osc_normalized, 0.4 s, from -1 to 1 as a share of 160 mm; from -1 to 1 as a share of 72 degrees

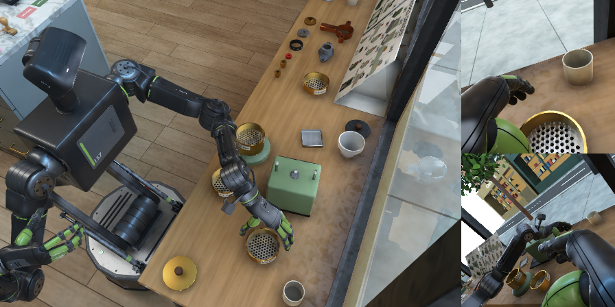R 229 -286 290, -6 99 -13, 100 7 6, 96, tips 15 -12 123, 21 106 124, 4 106 125, -13 107 122, -28 104 102. L 659 -30 67, 9 -34 -94, -99 -14 -5, 96, tips 15 20 119, 21 -114 119, 4 -115 120, -13 -115 117, -28 -112 97. Base. Camera 798 -412 1085, -30 49 -82, 89 46 -5

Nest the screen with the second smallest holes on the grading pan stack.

[0.000, 0.000, 0.000, 0.000, 0.000, 0.000, -1.00, 0.000, 0.000, 0.000, 0.000, 0.000, 0.000, 0.000, 0.000, 0.000, 0.000, 0.000, 0.000, 0.000, 0.000, 0.000, -0.007, -0.011, -0.199, -0.005, -0.002, 0.000, -1.00, 0.000, 0.000, 0.000, 0.000, 0.000, 0.000, 0.000, 0.000, 0.000, 0.000, 0.000, 0.000, 0.000, 0.000, 0.000, 0.000, 0.000, 0.000]
